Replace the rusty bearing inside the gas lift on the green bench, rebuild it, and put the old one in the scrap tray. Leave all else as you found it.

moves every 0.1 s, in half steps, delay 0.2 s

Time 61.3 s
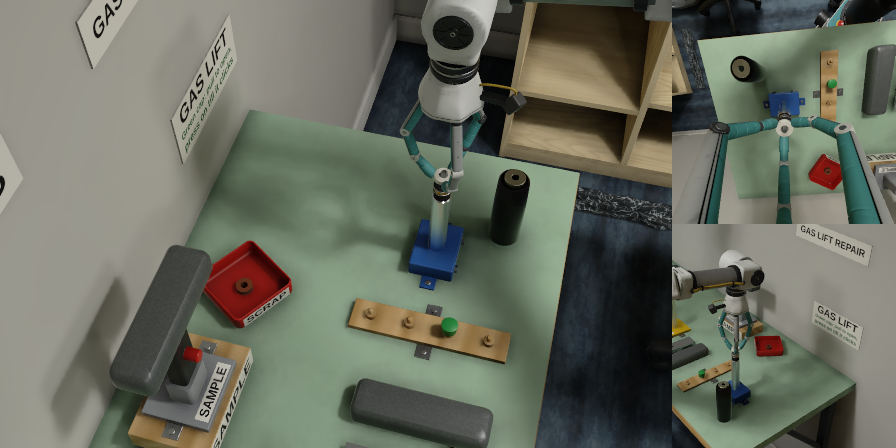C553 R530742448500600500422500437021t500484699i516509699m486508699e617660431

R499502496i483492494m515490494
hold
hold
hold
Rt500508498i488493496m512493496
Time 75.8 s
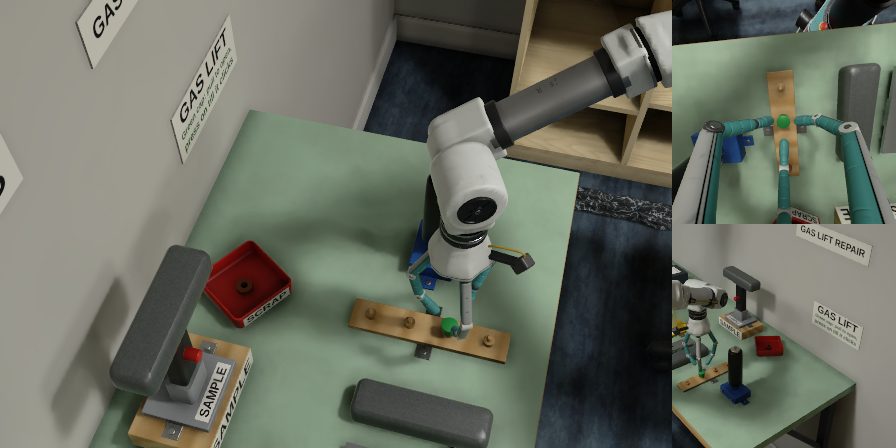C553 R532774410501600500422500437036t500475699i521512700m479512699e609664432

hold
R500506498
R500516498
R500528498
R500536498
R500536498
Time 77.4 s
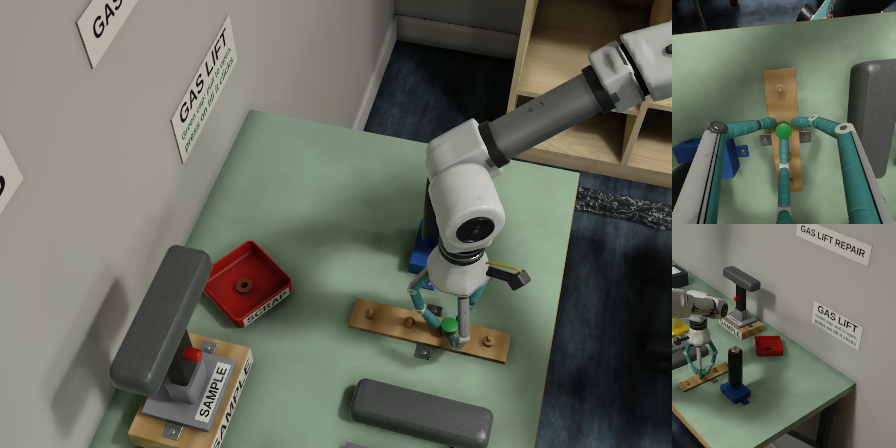C553 R532783410500600500422500437025t500481699i515509700m483510699e607668433

Rt500505500i495497499m503498500
Rt500501500i497498499m501499500
Rt500506497i491495496m508495497
Rt500511496i485491494m514492495
Rt500514495i482489492m518490493
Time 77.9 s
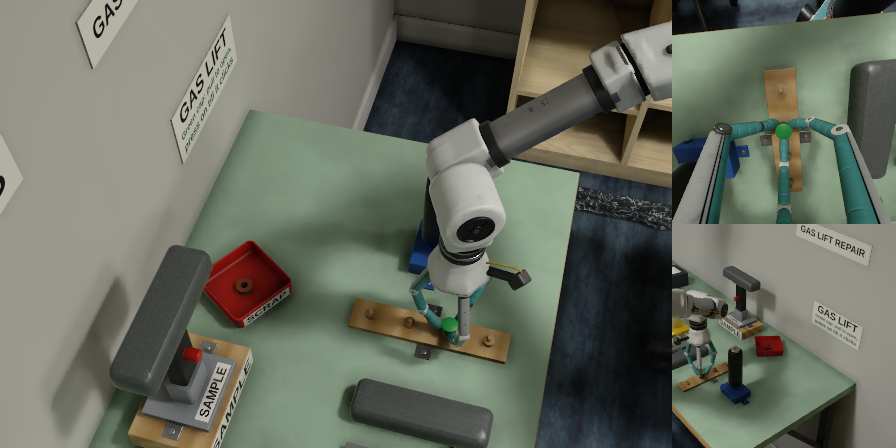C553 R532783411500600500422500437018t500485699i512507700m485509699e607668433

Rt500512496
hold
Rt500508498i488493496m511493496
hold
hold
R498486498i488493495
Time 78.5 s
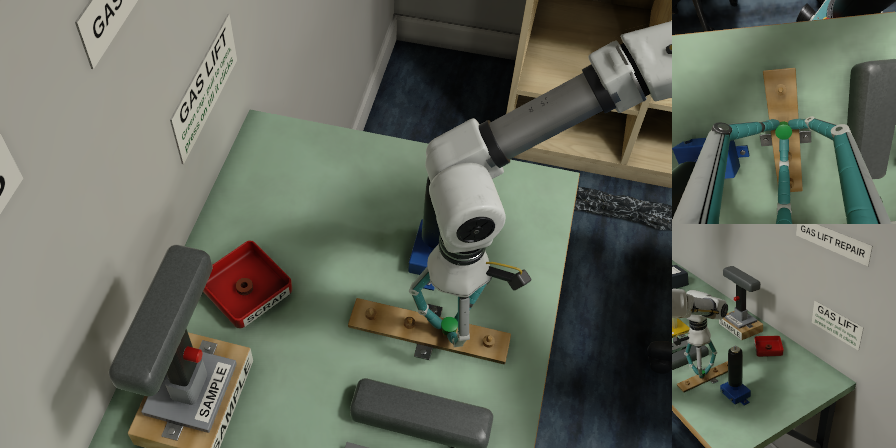C553 R533783411500600500422500437017t500486699i511507699m486508699e607668433

R498472498
R498446498
R500422498
R500396498
R500376498
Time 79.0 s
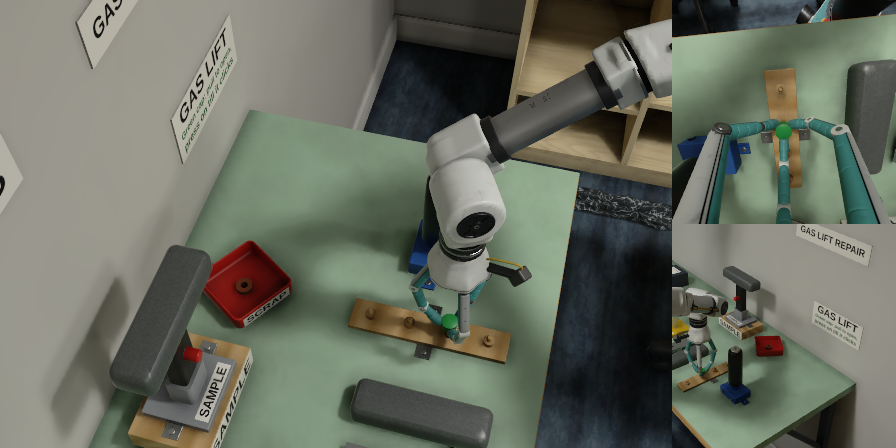C553 R532778411500600500422500437017t500485699i511507699m486508699e609665432

R498364500
R499358506
R497360522
R495366540e533460483
R496380565e528470486
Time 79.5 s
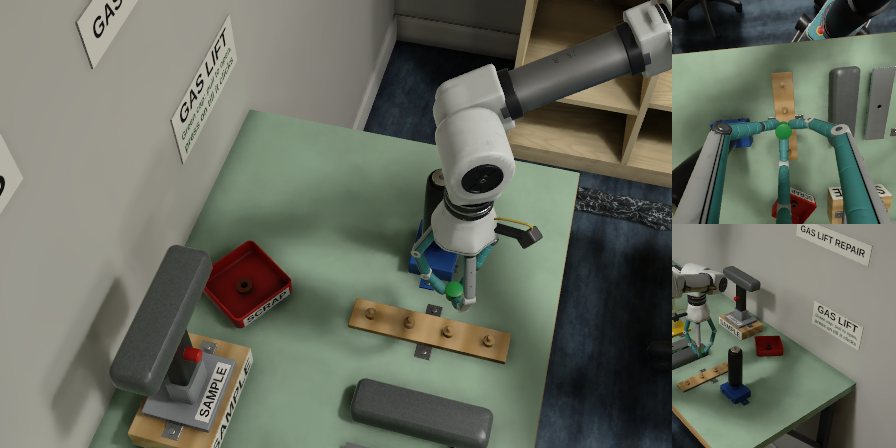C553 R532754411500600500422500437017t500485699i511507699m486508699e616655429

R493398587e518482492
R492422609
R491444623
R490468625
R492484617
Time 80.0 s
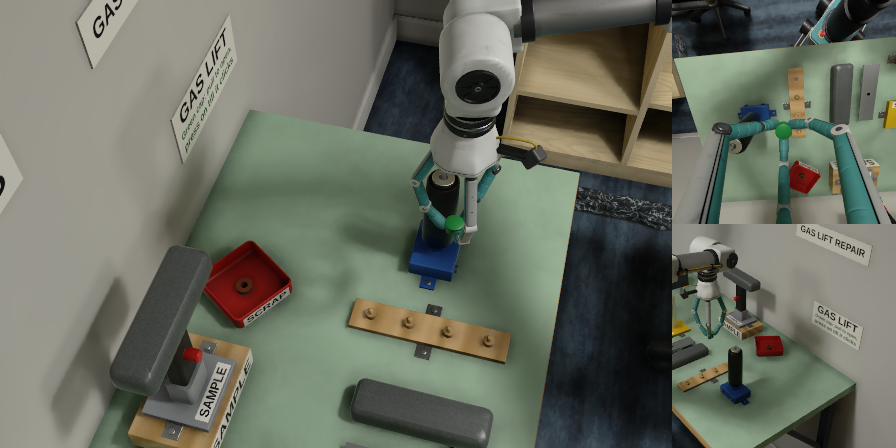C553 R531733427500600500422500437017t500485699i511507699m486508699e620651427

R492500590
R495510558
R498512528m512494495
hold
hold
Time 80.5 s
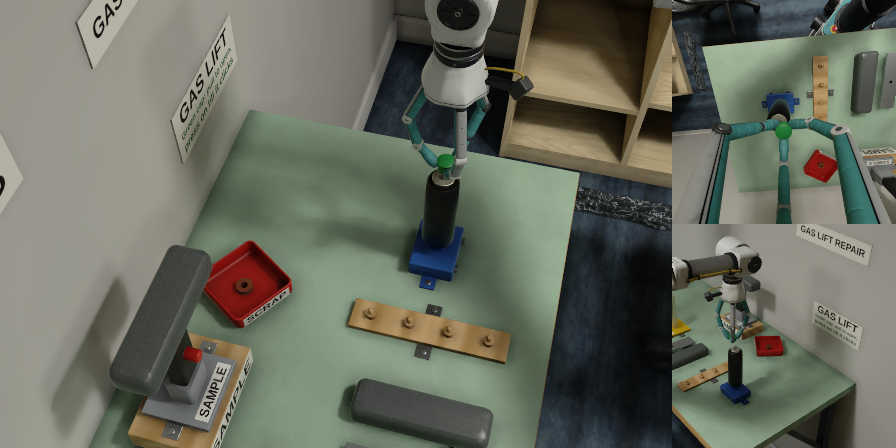C553 R530731446500600499422500437017t500485699i511507699m486508699e617655429

R498498498
hold
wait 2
R500504498
R501512496
R501520496
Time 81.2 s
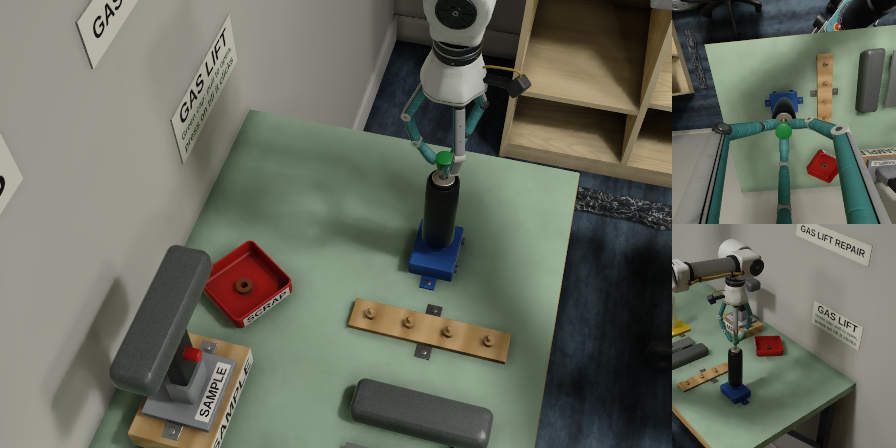C553 R530732447500600500422500437017t500485699i511507699m486508699e617656429

R501524496
R501524496
R501520496
R498514498
R498506498
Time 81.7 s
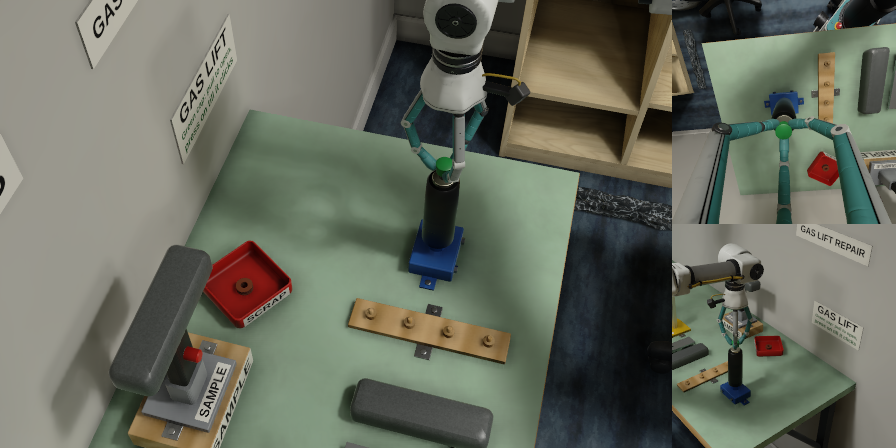C553 R530736447500600500422500437017t500486699i512507699m486508699e617657430

hold
hold
Rt500506498i491495497m508495497
Rt500502499i497498499m503498499
Rt500499500i501500500m499500500
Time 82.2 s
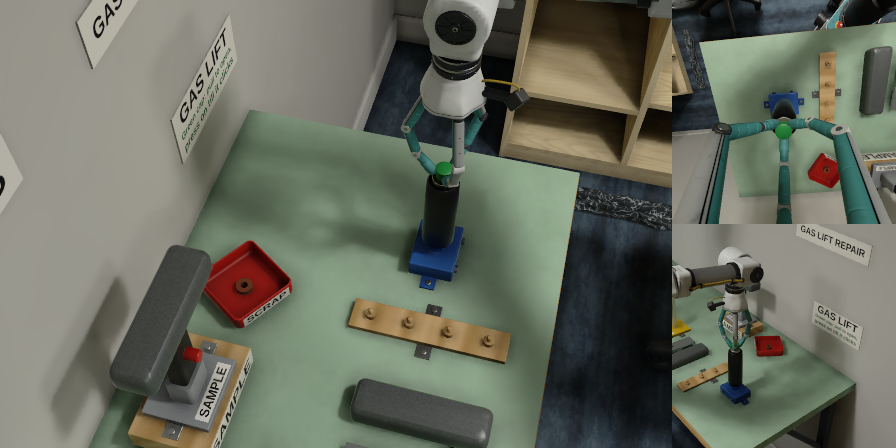C553 R530738447500600500422500437017t500485699i512507699m486508699e617658431

Rt500499500i501501500m499501500
Rt500498500i501501500m499501500
Rt500498500i502501500m498501500
Rt500495500i505503500m496502500
Ri506503500
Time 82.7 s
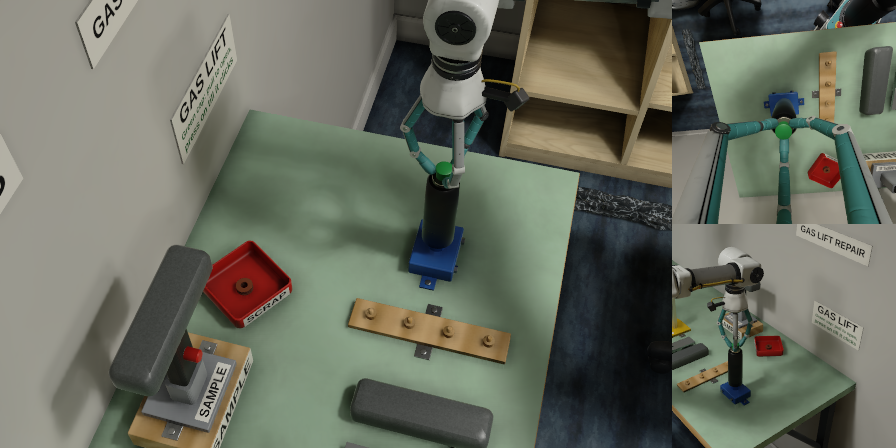C553 R530738447500600500422500437022t500482699i514508700m484510699e617658431

hold
Rm500500501
R498496498m500500501
R498486498
R498476498
R498466498
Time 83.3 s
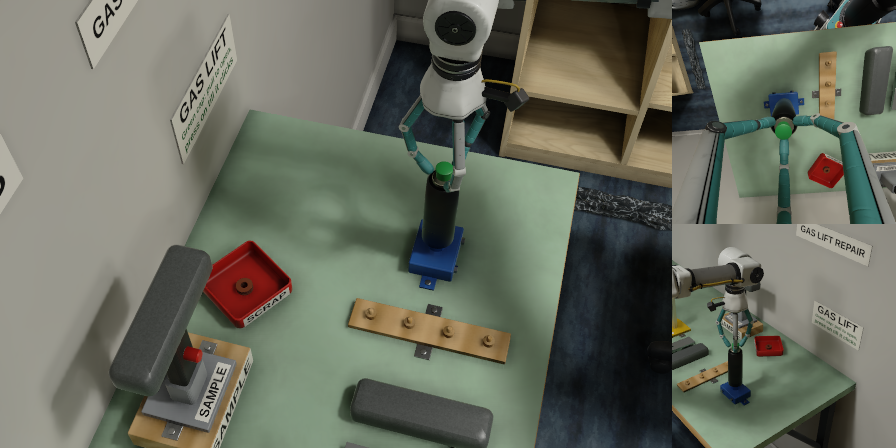C553 R530738447500600500422500437032t500478699i520511700m481512700e617658431

R498464498
R498472498
hold
hold
Rt500502501i497499500m503498500
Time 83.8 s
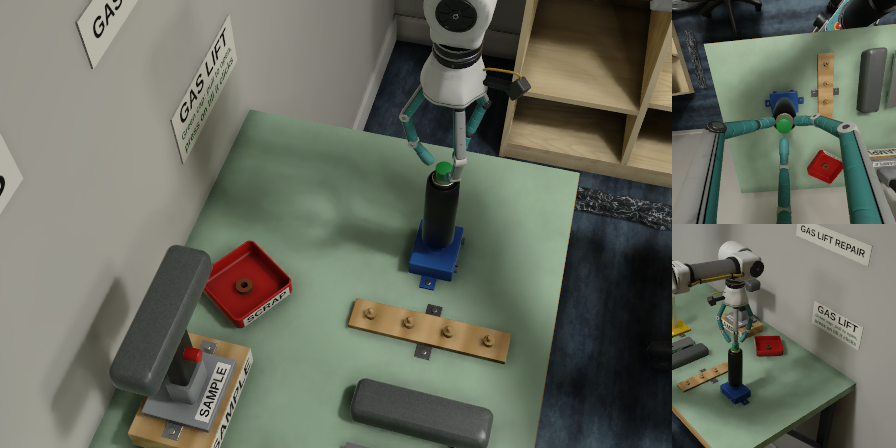C553 R530733448500600500422500437032t500478699i520511700m481512700e617656430

Rt500507501i492496500m508495500
Rt500503500i498499500m502499500
Rt500506498i492496498m507496498
Rt500504500i497498500m502498500
Ri496498500m504498500
